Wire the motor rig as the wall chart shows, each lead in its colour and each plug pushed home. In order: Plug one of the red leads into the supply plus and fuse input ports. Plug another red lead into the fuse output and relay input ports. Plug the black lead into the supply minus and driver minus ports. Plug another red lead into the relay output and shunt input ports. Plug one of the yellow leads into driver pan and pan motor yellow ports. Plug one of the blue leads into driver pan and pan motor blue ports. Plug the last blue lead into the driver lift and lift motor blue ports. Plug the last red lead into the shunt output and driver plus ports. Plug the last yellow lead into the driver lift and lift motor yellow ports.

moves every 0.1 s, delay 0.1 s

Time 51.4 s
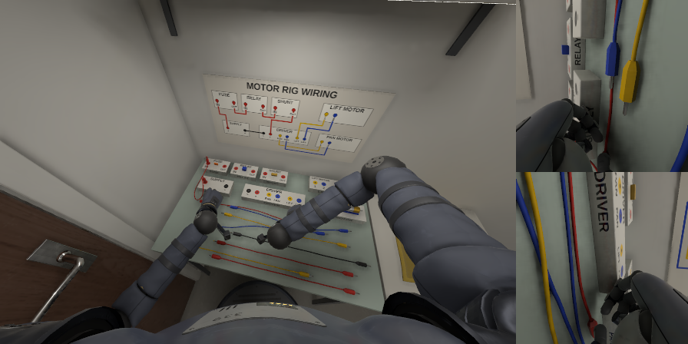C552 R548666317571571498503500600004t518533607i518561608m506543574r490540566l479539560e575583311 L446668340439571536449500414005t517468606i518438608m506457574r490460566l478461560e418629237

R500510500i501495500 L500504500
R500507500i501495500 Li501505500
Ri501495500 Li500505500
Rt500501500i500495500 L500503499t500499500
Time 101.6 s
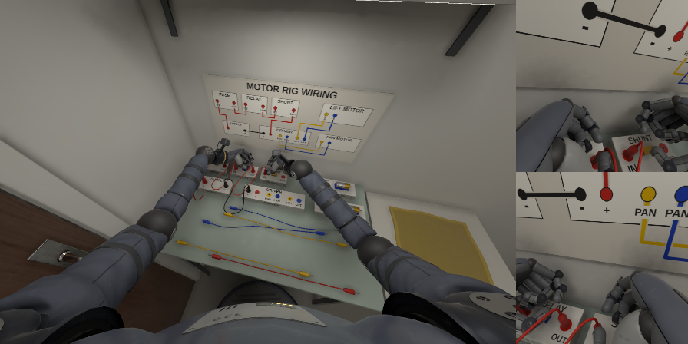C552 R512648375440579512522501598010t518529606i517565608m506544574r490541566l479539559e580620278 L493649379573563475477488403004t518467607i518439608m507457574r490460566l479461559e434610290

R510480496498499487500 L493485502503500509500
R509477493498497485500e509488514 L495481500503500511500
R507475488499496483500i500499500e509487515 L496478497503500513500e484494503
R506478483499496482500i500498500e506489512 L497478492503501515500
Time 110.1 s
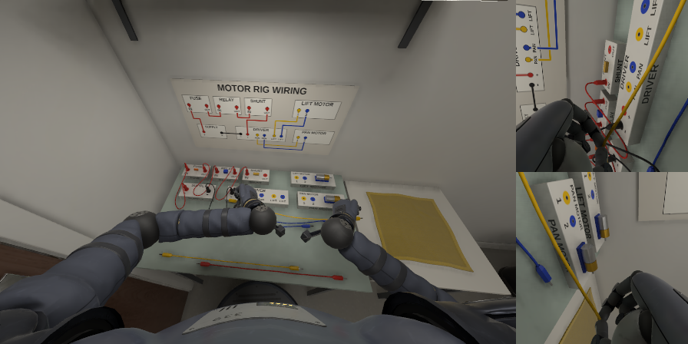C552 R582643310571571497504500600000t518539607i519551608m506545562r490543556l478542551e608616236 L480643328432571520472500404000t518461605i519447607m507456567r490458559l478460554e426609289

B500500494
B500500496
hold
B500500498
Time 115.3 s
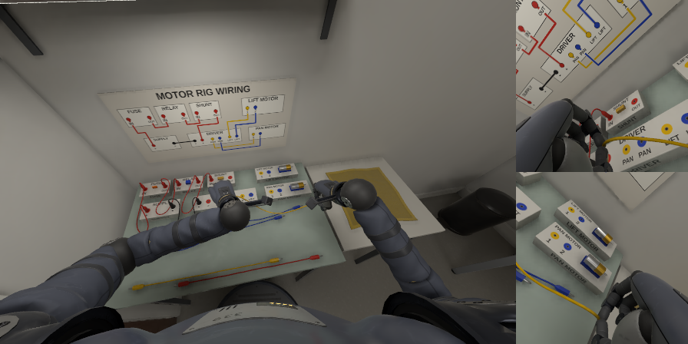C552 R551637323503600490478510597000t518539607i519551608m506545562r490543556l478542551e599622247 L470637329483596523540528413000t518460605i519447607m507455563r490457556l478459551e413617271

R466496506498496516500 L487497499506489487500
R464497505497496516500 L487497499506489486500
R463497504497496515500 L486497499507489486500e488501484
R462497504497496515500 L485497499507490487500
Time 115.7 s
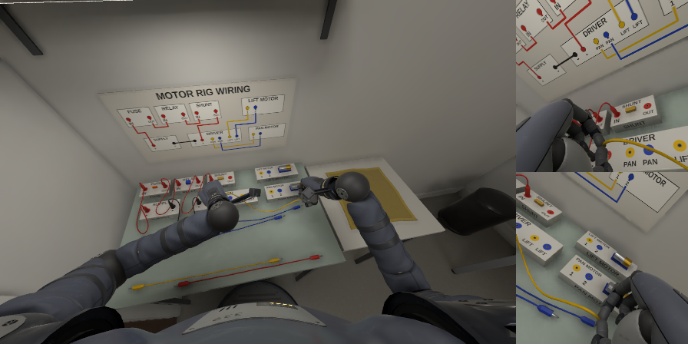C552 R535635325481597486470508595000t518539607i519551608m506545562r490543556l478542551e590626251 L464636328499595531559525423000t518460605i519447607m507455563r490457556l478459551e408618264

R461497504497496515500 L485497499506490487500
R462497504497496515500 L486498499506489487500
R463498506497497515500 L486498500506489487500
R468501511497497515500 L487499501506489487500
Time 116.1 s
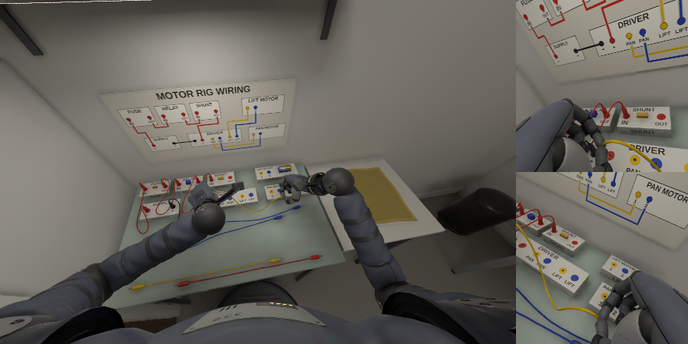C552 R517634327461590479463505593000t518539607i519551608m506545562r490543556l478542551e581629254 L459635329512591540574519436000t518460605i519447607m507455563r490457556l478459551e404619256

R474504518498496514500 L488500502506489487500
R487509525498497512500 L491502504506490487500
R499512531499498509500 L495505506506490487500e499502489
R508514533499499506500 L503510512505491489500
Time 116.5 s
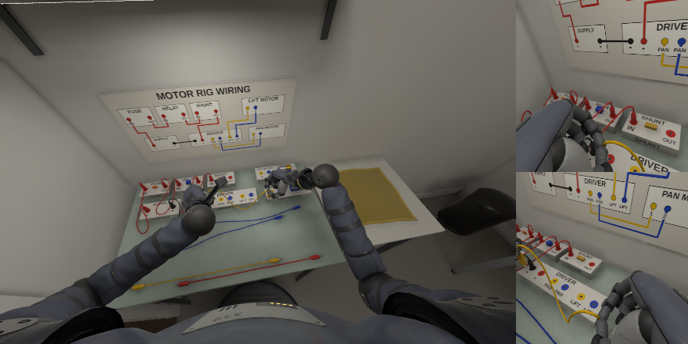C552 R510637337447581474458502591000t518539607i519551608m506545562r490543556l478542551e576629260 L455635331522583550586508450000t518460605i519447607m507455563r490457556l478459551e403620250

R511514531499499504500 L510515517505492491500
R510514525500500503500 L514518518504494493500
R508514518 L513518517502497496500t501493497i501507496
R505513511 L509516513501499498500t501494497
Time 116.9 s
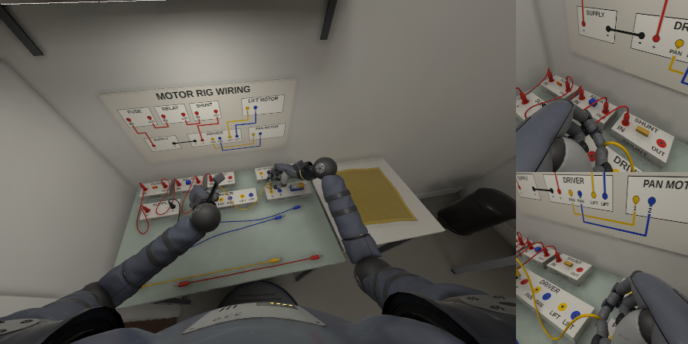C552 R514643348443578473457500590000t518539607i519551608m506545562r490543556l478542551e575627266 L460642338526578557591501458000t518460606i519447607m507455563r490457556l478459551e410624251

R502511507500500500500 L504514508t501493496i501508495
R501507503 L501509503t501493497i501507496l500499499
Lt501494497
hold
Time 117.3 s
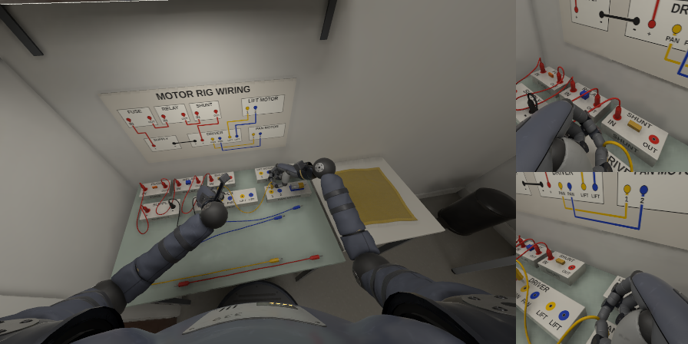C552 R514646350443578473457500590000t518539607i519551608m506545562r490543556l478542551e575626267 L461646341526578557591500458000t517460606i519447608m507455563r490457556l478458551e412625251

hold
hold
R498502497 L503503498
R497505494 L505506496
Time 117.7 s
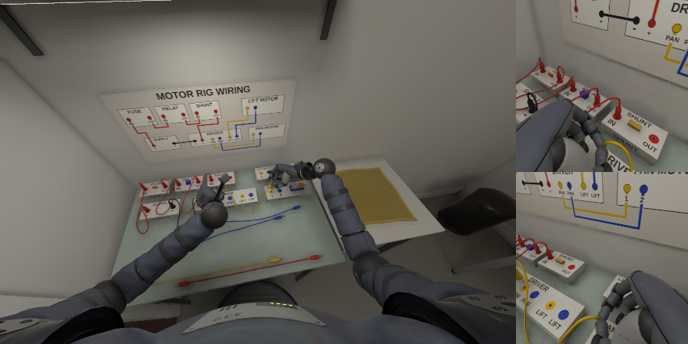C552 R514647349443578473457500590000t518539607i519551608m506545562r490543556l478542551e575626266 L462647340526578557591500458000t517460606i519447608m507455563r490457556l478458550e412625251

R498506496 L503507497
R499505500 L499506499e497499500
R500505502 L497505500
R500504502500500501500 L497504501499500499500
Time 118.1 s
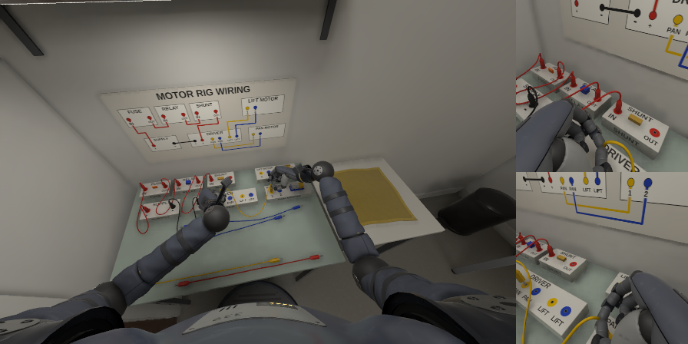C552 R514649349443578473457500590000t518539607i519551608m506545562r490543556l478542551e574627266 L462649340526578557591500458000t517460606i519447608m507455563r490457556l478458550e411625250

R501502501499500501500 L499503501498500499500
R501501500499500501500 L500501501498500499500
R501501501499500501500 L500502501498500499500t501493496
R501502501498500501500 L500502501498500499500t501491496i502509495
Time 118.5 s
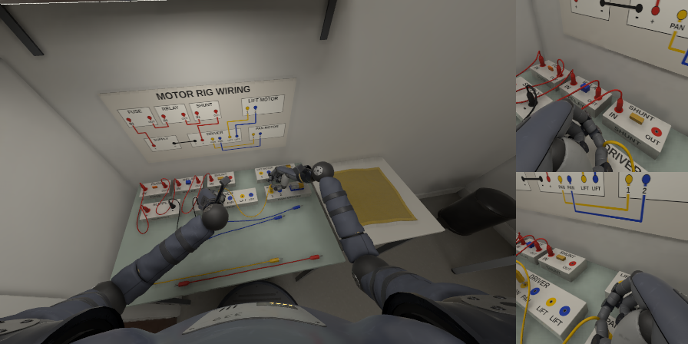C552 R514650349442577472457501590000t518539607i519551608m506545562r490543556l478542551e574627266 L462650340527579555591498458000t518460606i519447608m507455563r490457556l478458550e411625251

R500501501498500501500 L500502501498500500500t501490495i502510494
R500501501499500502500 L500502501498500500500t502488494i503512493
R501501501499500502500 L500503501497500499500t502487492i503513491
R501502501498500501500 L500503501t502485491i503514490
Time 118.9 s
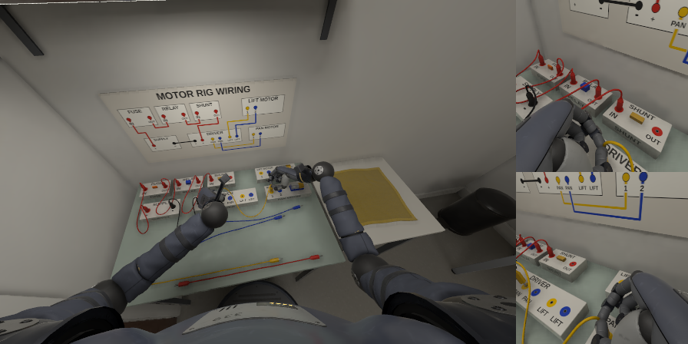C552 R514650349440574470457502590000t518539607i519551608m506545562r490543556l478542551e574627267 L461650340528580553591496458000t518460606i519448608m507455563r490457556l478458550e412625252

R501502501498500501500 L500504501498500499500
L500504501498500499500
hold
R500501501
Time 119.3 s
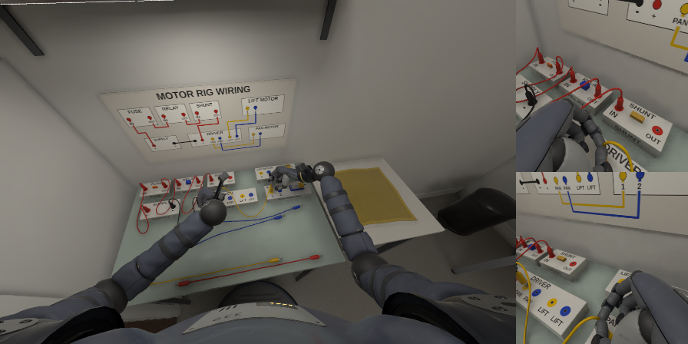C552 R514650350440573469457503590000t518539607i519551608m506545562r490543556l478542551e574627267 L461650341529580552591494458000t518460606i519448608m507455563r490457556l478458550e412625252

hold
hold
hold
L501499500
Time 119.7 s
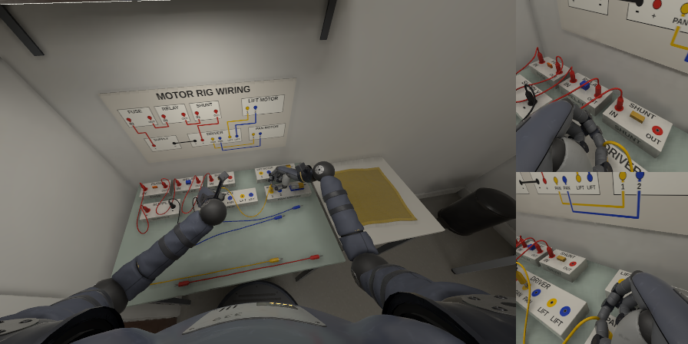C552 R514650350440573469457503590000t518539607i519551608m506545562r490543556l478542551e574626267 L461650341529581552591494458000t518460606i519448608m507455563r490457556l478458550e412625252

L500495500
L499497500499500500500t502487492i503513491
L498502500t501492495i502509495
L498504500t501494497i501507496
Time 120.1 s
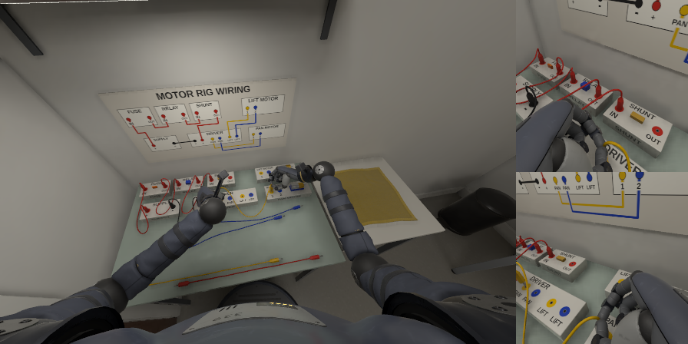C552 R514650349440573469457503590000t518539607i519551608m506545562r490543556l478542551e574626267 L461649340529581550591493458000t517460606i519448608m507455563r490457556l478458550e412625252

L498504500500500501500
L499503500500500502500t501493496
L501502500499500502500
L502501501499500502500
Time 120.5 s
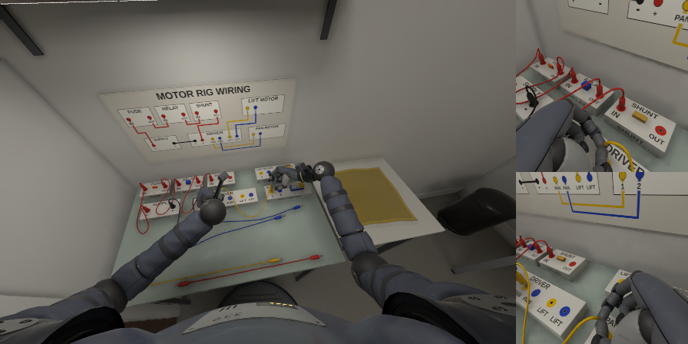C552 R514650350440573469457503590000t518539607i519551608m506545562r490543556l478542551e574626267 L461651340527582550591495459000t517460606i519448608m507455563r490457556l478458550e412625252

L502501501
L501502501499500502500
L501502501499500502500
L501502501499500502500t501491496i502509495
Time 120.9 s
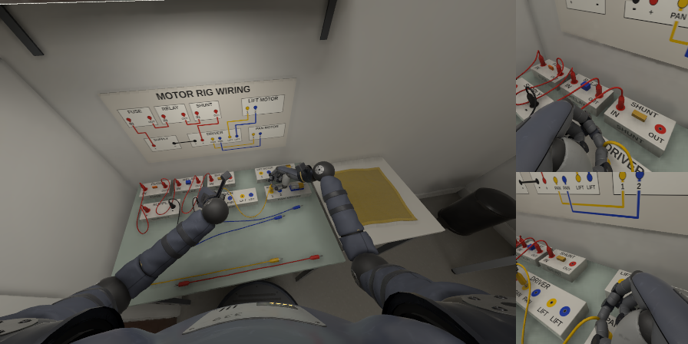C552 R514650350440573469457503590000t518539607i519551608m506545562r490543556l478542551e574626267 L461651341525583549591497458000t517460606i519448608m507455563r490457556l478458550e413625253

L501502500499500502500t501490495i502510494
Lt502488493i503511492
Lt502487492i503513491
L500502501t502486491i503514490
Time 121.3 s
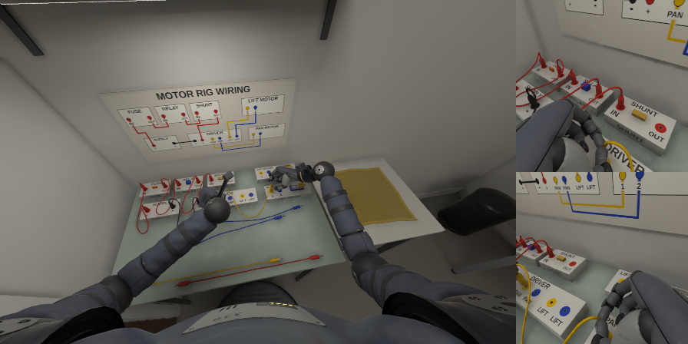C552 R514650350440573469457503590000t518539607i519551608m506545562r490543556l478542551e574626267 L461651341524584549591498458000t517460606i519448608m507455563r490457556l478458550e414625254

Lt502485491i503515490
hold
R500502500 L500503500
R500506500 L500506500
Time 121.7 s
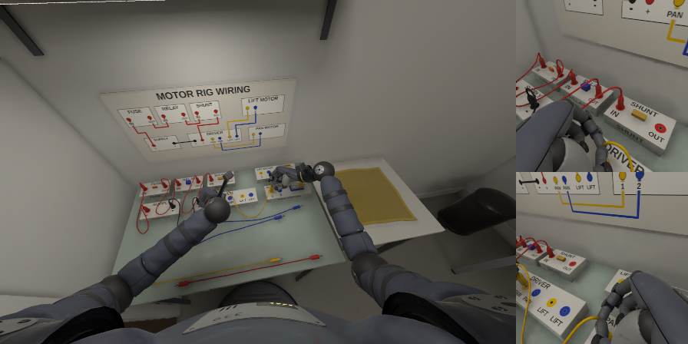C552 R514650350440573469457503590000t518539607i519551608m506545562r490543556l478542551e574627267 L461651341524584549591498458000t518460606i519448608m507455563r490457556l478458550e414625254

R500511500 L500511500e498499500
R500515500499500500500 L500514500
R499516501 L499515501
R500518500 L499517500
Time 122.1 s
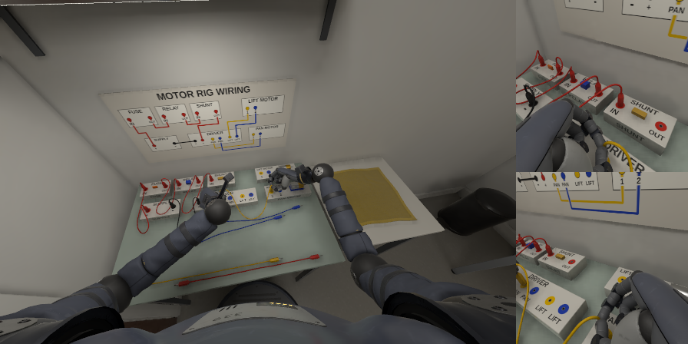C552 R514653351439573469457502590000t518539606i520551607m506545562r490543556l478542551e573627268 L461654342524584549591499458000t518460606i520448608m507455563r490457556l478458550e413625255

R499519500 L500518501
R500517500 L500516501
Ri503486491
hold
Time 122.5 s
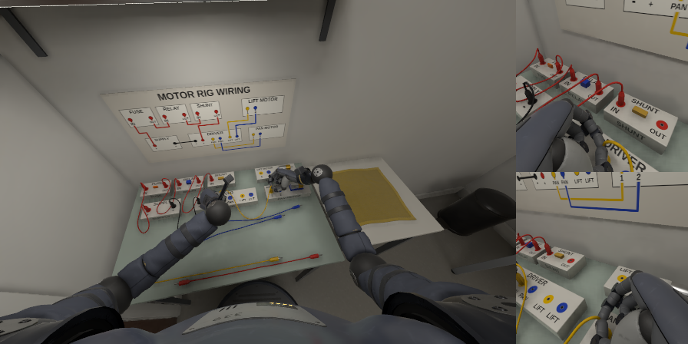C551 R514654352439573470457501590000t518539605i520551606m506545562r490543556l478542551e573627269 L461655342524583550591499458000t518460605i520448607m507455563r490457556l478458550e413625255

hold
R500511499 L500510501
R500505499 L500504501
R500501499t502517491 L500500501
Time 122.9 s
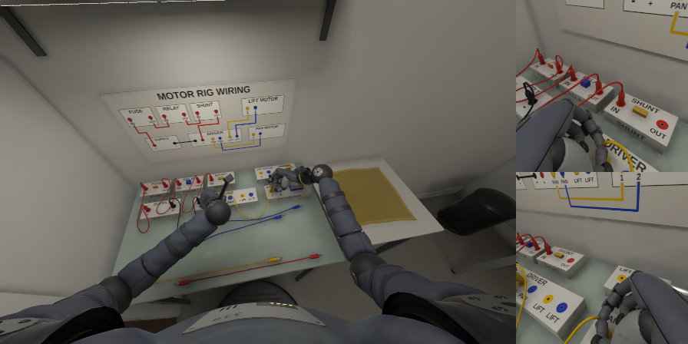C552 R514654350439573469457502590000t518539606i519551607m506545562r490543556l478542551e573627268 L461654341524584549591498458000t518460605i520448607m507455563r490457556l478458550e414625254

R500497499t502516491 L500497501i503514491
R500497499t501511494i502492494m500500502r500499501l500499501 L500497501t501490494i501509493m500501503r500501502l501501502
Rt500500498i500504498m500499507r500499504l501499503 L500497501t501500498i500498498m500502507r500501504l501503504
R500499500t500492500i499512500m500499507r500496507l501498507 Lt500508501i498491499m499501507r500503507l501502506
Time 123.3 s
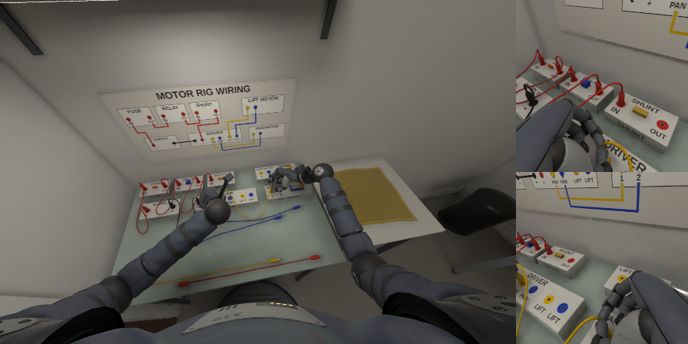C552 R514653349440573469457504590000t518539606i519552607m507545565r490542558l478541552e574627267 L461653340524584548591498458000t518460606i521447608m507456566r490458558l478459552e414625253

Rt500490501i499513501m500499509r500498508l500499505 Lt499509502i497489500m499500506r500502508l501502507
Rt500489501 L500499499t500509501m500500506r500501505l500501505
Rt500496500i499503500r500500502l500500502 Lt500503499i500497500m500501503r500500502
Rr500500501 Lt500500499m500500502r500500501
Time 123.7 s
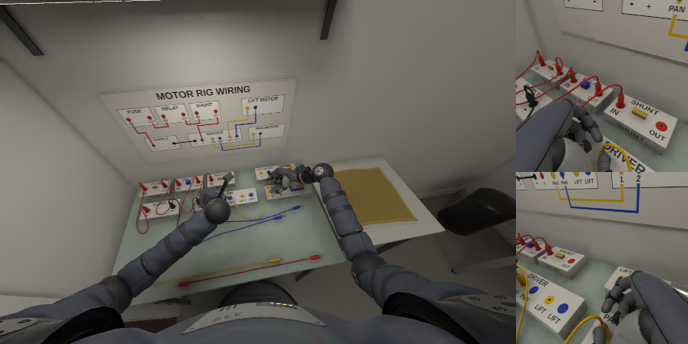C552 R514653350440573469457503590010t517529607i518565608m507544574r490540565l478540557e574627267 L461653341524584549591498458007t518470607i518437608m506457573r490460565l478461559e414625253

Rt500501500m500500501 Li500501500
Rt500501500l500500501
L500500499
R501500500
R501499500 L499499499499500500500
R503496501501500498500 L498495497497500502500
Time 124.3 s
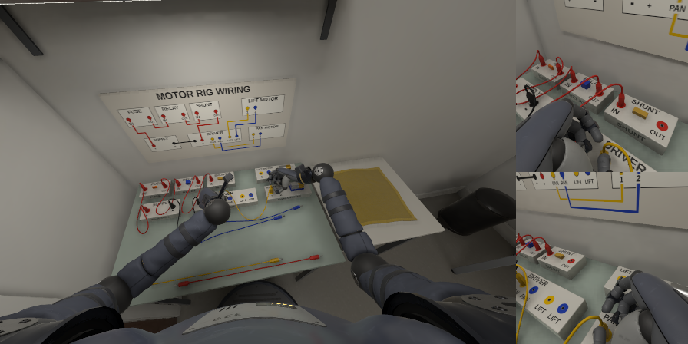C552 R515653350440573469457503590009t518530606i518564607m507543574r490540566l478539559e574626267 L461653340524584548591498458006t518469606i518438608m506457574r490460566l478461559e414625253

R504493502502500496500 L497490494494500503500
R506491503503500494500 L497486490492500503500
R507489504504500493500 L497483486491500503500e498497509
R507487503504500493500 L500479479492502499500
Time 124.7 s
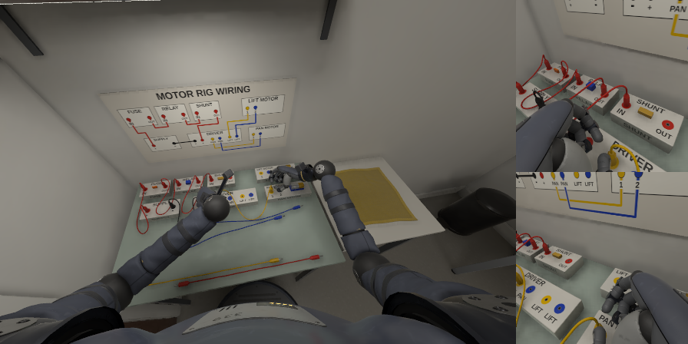C552 R517649351446579472457503590009t518530606i518564607m507543574r490540566l478539559e576625268 L460647336520590539591498459006t518469606i518438608m506457574r490460566l478461559e413624256

R507485501504500493500 L504476474493503495500
R507479498504500492500 L505478477491507497500
R507474495505500491500 L505482485489511503500
R507477492505499490500 L504487494490512507500e508499512
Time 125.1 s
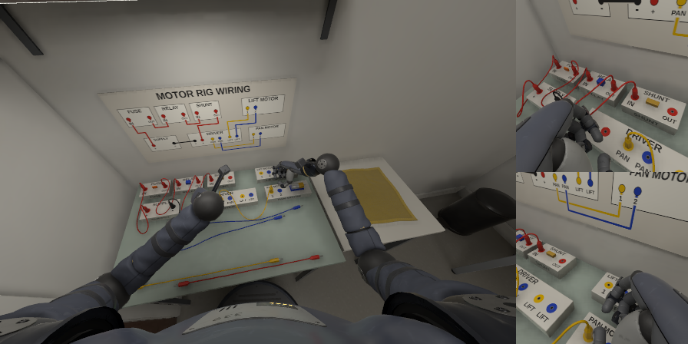C552 R521640351456587478458502591009t518530606i518564607m507543574r490540566l478539559e580624270 L462638326525594525586490451006t518469606i518438608m506457574r490460566l478461559e412623258

R506482490505499489500 L504490499491512508500e542518490
R506487489506499488500 L502493500490511509500e571528474
R506492487506499488500 L500495499490511510500e573521478
R507497486506499487500 L500496500490512511500e559510490
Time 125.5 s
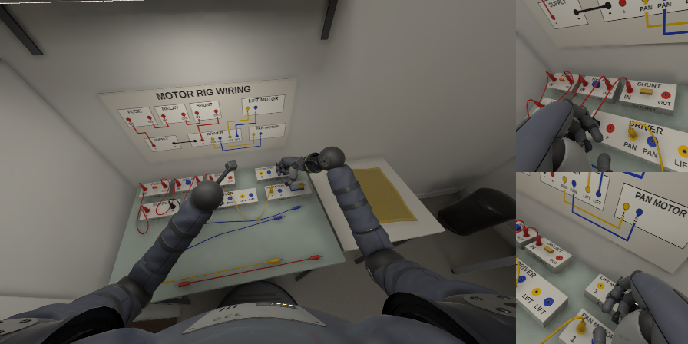C552 R524635347470594484457501590009t518530606i518564607m507543574r490540566l478539559e584623269 L462635325518598509579491439006t518469606i518438608m506457574r490460566l478461559e436631252

R506500487507499487500 L499497502490512512500e546503498
R505502489507499487500 L499497503490512513500e535498503
R505504489507499487500 L500497503491512513500e526497505
R505506489506498487500 L500497502492512512500e518497505
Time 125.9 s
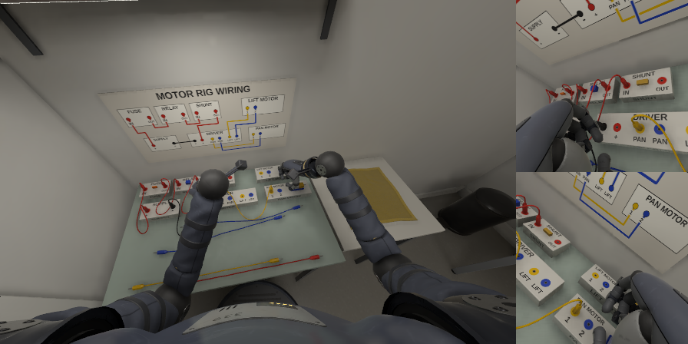C552 R527635342488599494456500590009t518530606i518564607m507543574r490540566l478539559e587623265 L461634325501600492568494427006t518469606i518438608m506457574r490460566l478461559e452631252

R505508490506499487500 L499499501492513512500e511498505
R505508492507499486500 L497501501492513512500e503498504
R504510492507499486500 L496502500492513512500
R504511493507499487500 L494503499493514512500
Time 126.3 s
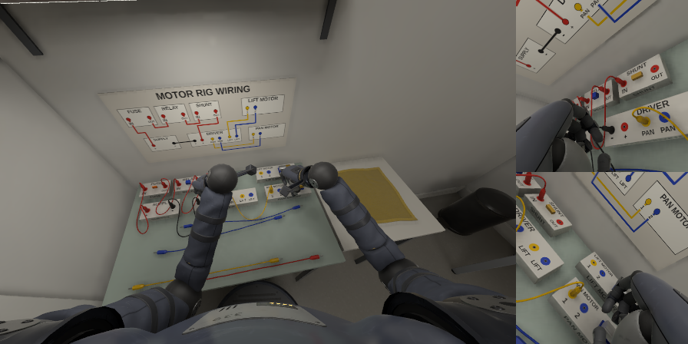C552 R530639338511599505455500589009t518530606i518564607m507543574r490540566l478539559e589623263 L459633325478596481552495414006t518469606i518438608m506457574r490460566l478461559e453630254

R505511493507499487500 L492505498494514511500
R505511494507499487500 L490508496496515511500e484503492
R504513495507499487500 L488511495497515511500e482505486
R504513495507499487500 L485514493498516511500
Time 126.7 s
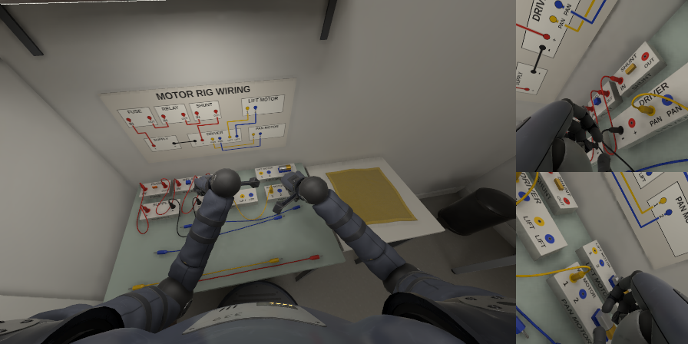C552 R533644336530594516453500588009t518530606i518564607m507543574r490540566l478539559e590623260 L454636324457589481532496405006t518469606i518438608m506457574r490460566l478461559e445632252

R504514495507500487500 L482517491500516510500
R504514496507500487500 L479520489501517509500
R504514496507499487500 L477522488502517508500
R504514496507499487500 L477523488502517508500
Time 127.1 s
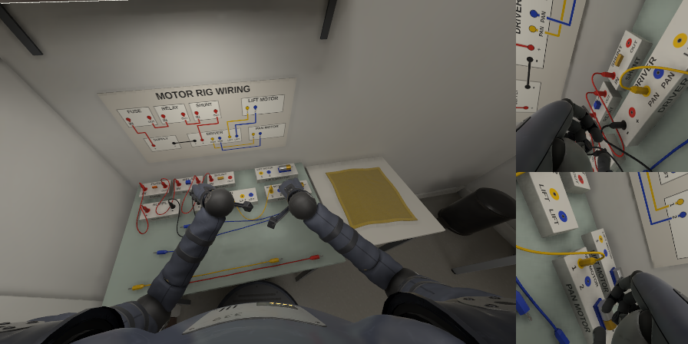C552 R536649335545586524453500588009t518530606i518564607m507543574r490540566l478539559e590624257 L447643321443582493511499401006t518469606i518438608m506457574r490460566l478461559e429632239

R504515496506499488500 L477522488503517508500
R503516496505499490500 L479522490502516508500
R502517497504500491500 L483523491501514507500
R501517499503500494500 L489523494500510506500
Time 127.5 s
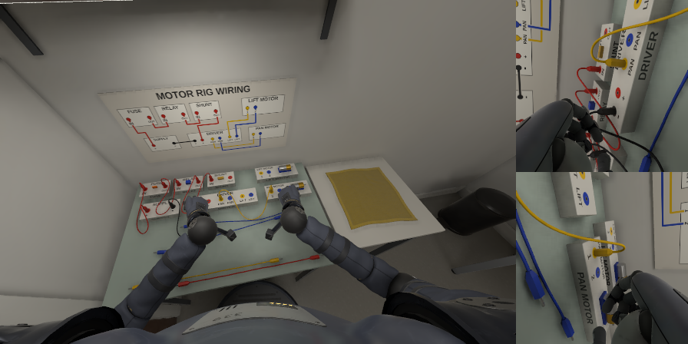C552 R538655333558575532452500588009t518530606i518564607m507543574r490540566l478539559e589626254 L437652317434575510487502401006t518469606i518438608m506457574r490460566l478461559e412627227

R500515500502500496500 L495522498499506505500
R501510499501500498500 L499515500
L500506500500501501500
R500501500
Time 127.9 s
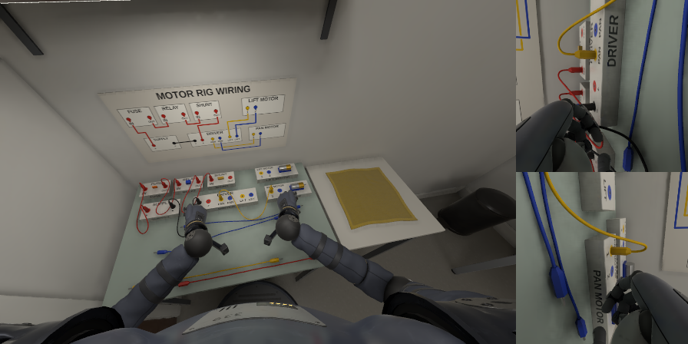C552 R538660333562571534452500588009t518530606i518564607m507543574r490540566l478539559e588626253 L435660316431571515479500402006t518469606i518438608m506457574r490460566l478461559e409626225

L500500500
hold
R500504501
R500510501500501500500
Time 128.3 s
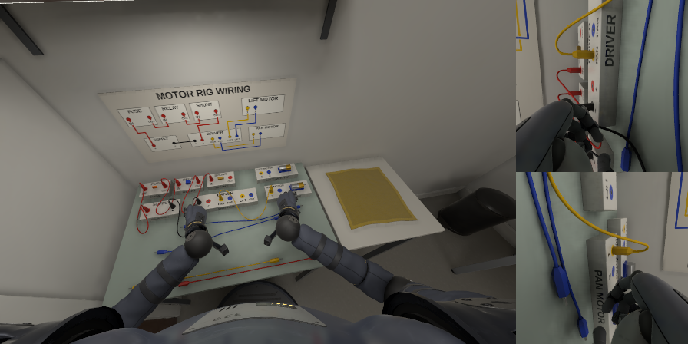C552 R538661333562571534452500588009t518530606i518564607m507543574r490540566l478539559e588626253 L435660316431571515479500402006t518469606i518438608m506457574r490460566l478461559e410626225

R500514501500502500500
R500515501
R500514500t500505500i501495500
R500512500
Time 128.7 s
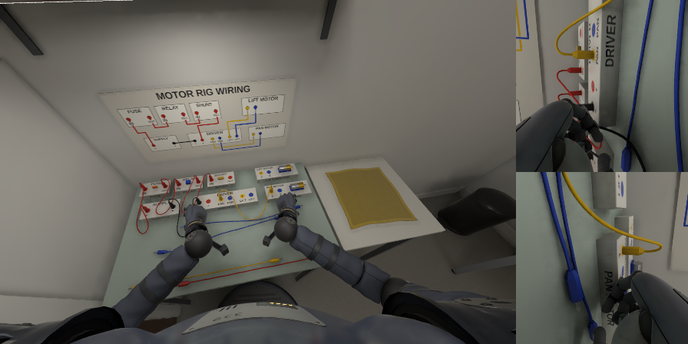C552 R538666334563571533453500588008t518530606i518564607m507543574r490540566l478539559e586627252 L435660316431571515479500402006t518469606i518438608m506457574r490460566l478461559e410626225

R501509501500501500500i500496501
Ri500495500
hold
Rt501502500i501496500
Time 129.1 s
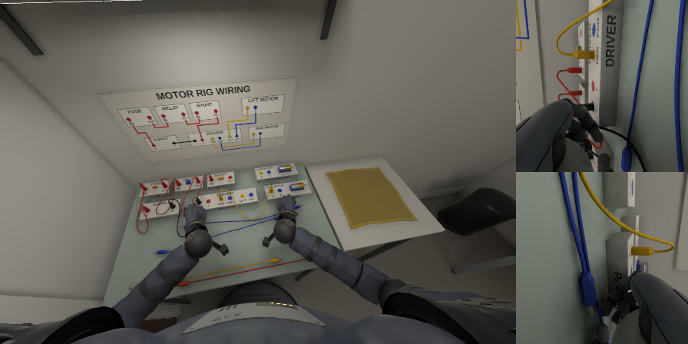C552 R538669334563571533454500589001t517535606i518558608m507543574r490540566l478539559e586627252 L435660316431571515479500402006t518469606i518438608m506457574r490460566l478461559e410626225

Rt501503500i501495500
hold
Rt500503500i500496500
Rt500503500i500496500
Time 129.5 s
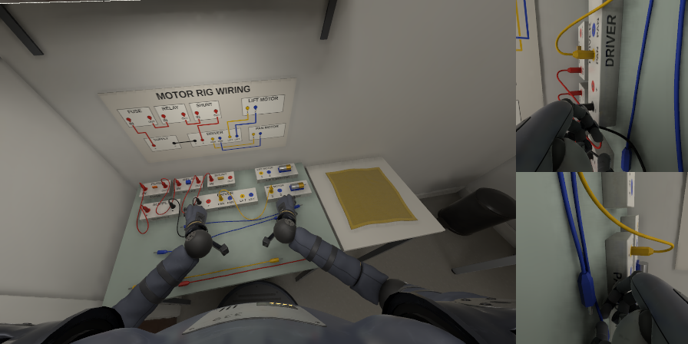C552 R538669334563571533454500589000t517537606i519554607m507543574r490540566l478539559e586627252 L435660316431571515479500402006t518469606i518438608m506457574r490460566l478461559e410626225

R500500498i500496500
R500494498500502500500t500504500
R499487498500503500500t501505499i501495499
R498480497500504500500t500506499
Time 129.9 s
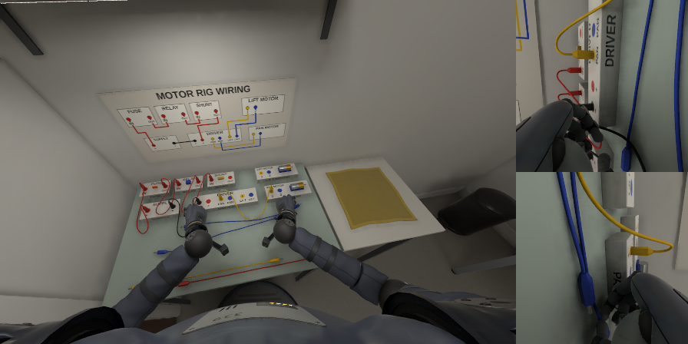C552 R538667333563571532456500590000t517538608i519553608m507543574r490540566l478539559e585628252 L435660316431571515479500402006t518469606i518438608m506457574r490460566l478461559e409626225

R498481497500504499500t500503498i500497499
R499485498500503499500t501506496i501495497m500500498r500500498l501500499
R499491499t501508495i501492495m500500497r500500497l501500497
R499496500t501509495m500500497
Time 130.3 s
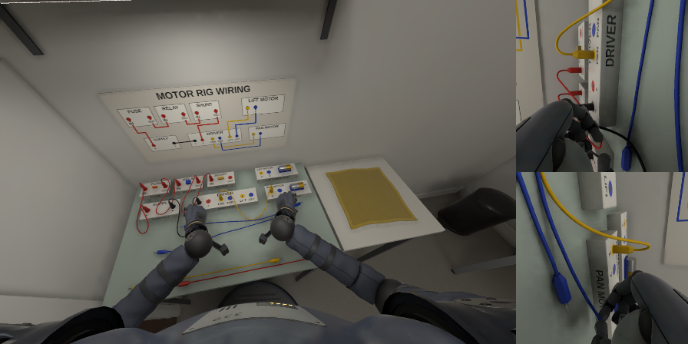C552 R537660332565570529460500592000t517539608i519552609m507544573r490540565l479539559e583628253 L435660316431571515479500402006t518469606i518438608m506457574r490460566l478461559e410626225

R500499500m500500497r500500497
Rm500500497r500500497l500500498
Rm500500497l500500498
Rm500500497r500500497l500501498
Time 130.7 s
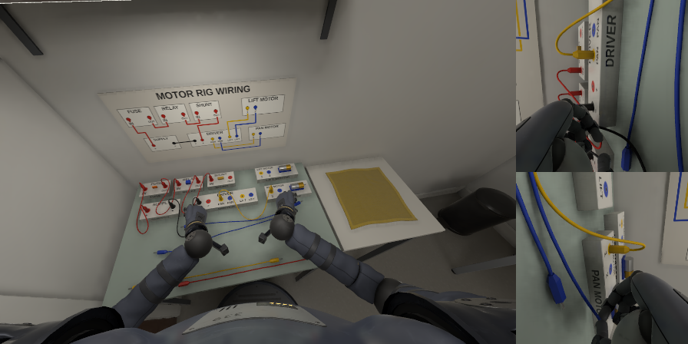C552 R537659332565570528460500592000t517539608i519552608m507544569r490540561l479540555e583628253 L435660316431571515479500402006t518469606i518438608m506457574r490460566l478461559e410626225

Rm500500497l500501498
Rm500500497r500501497l500501498
R505500501m500500497l500501498 L505500501e502501504
R513500503m500500497l500501498 L514500502e509504507
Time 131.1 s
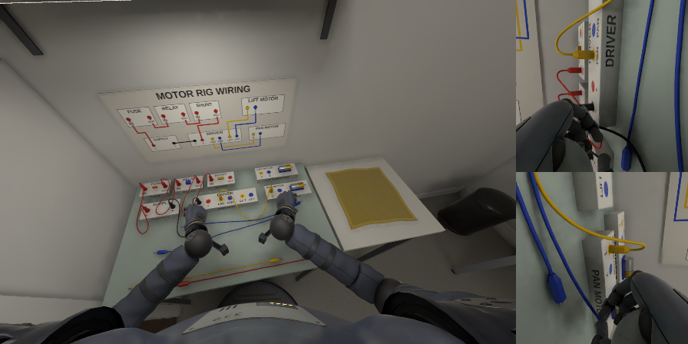C552 R539659332565570528460500592000t517539608i519552608m507544565r491541558l478541552e584628253 L436660316431571515479500402006t518469606i518438608m506457574r490460566l478461559e410626226

R522500504m500501498r499501499 L522500504
R528500505 L527500505
R530500505m500501499r499501499e525489499 L530499506
R530499506r500501499 L530500505
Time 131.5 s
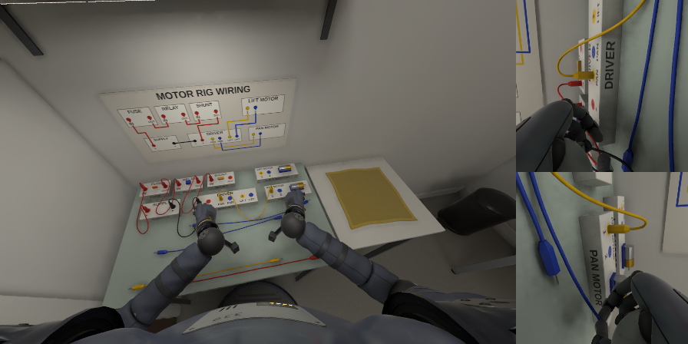C552 R550659335565570529460500592000t517539608i519552608m507545563r490541557l478542551e592625252 L448660319431571515479500402006t518469606i518438608m506457574r490460566l478461559e419630230

R526500505r500502499 L526500505
R521500504 L521500504
R513500502 L513500502
R505500501 L505500501
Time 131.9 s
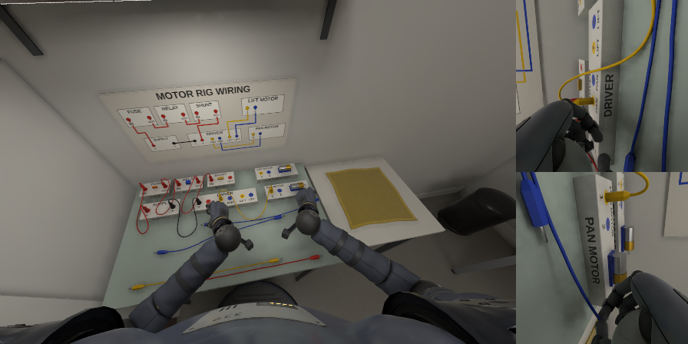C552 R557659336565571528460500592000t517539608i519552608m507545563r490543556l478542551e599621250 L455660320431570515479500402006t518469606i518438608m506457574r490460566l478461559e426632233

hold
hold
hold
hold
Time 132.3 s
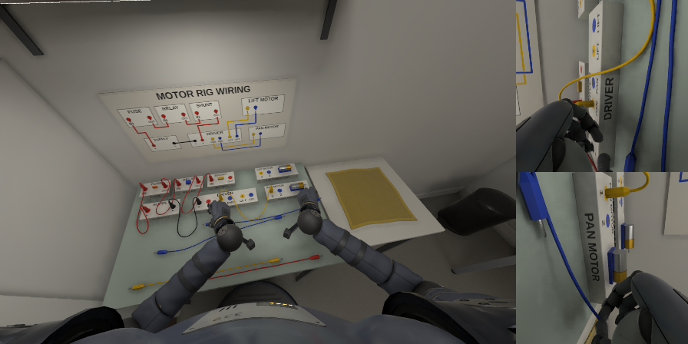C552 R558660336565570528460500592000t517539608i519552608m507545563r490543556l478542551e599621250 L456660320431571515479500402006t518469606i518438608m506457574r490460566l478461559e427632233

hold
hold
hold
hold
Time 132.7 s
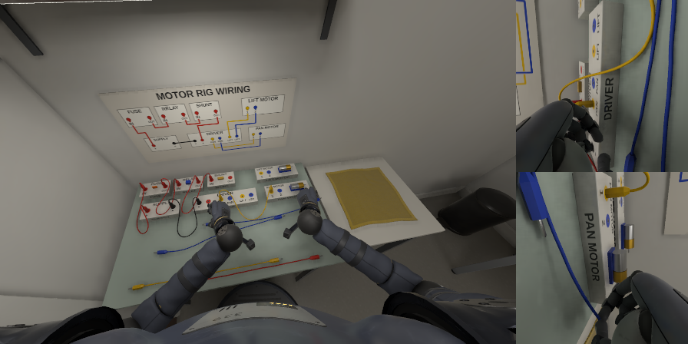C552 R558660336565570528460500592000t517539608i519552608m507545563r490543556l478542551e599621250 L456660320431571515479500402006t518469606i518438608m506457574r490460566l478461559e427632233

hold
hold
hold
L502506495500502500500
L503513491500504500500
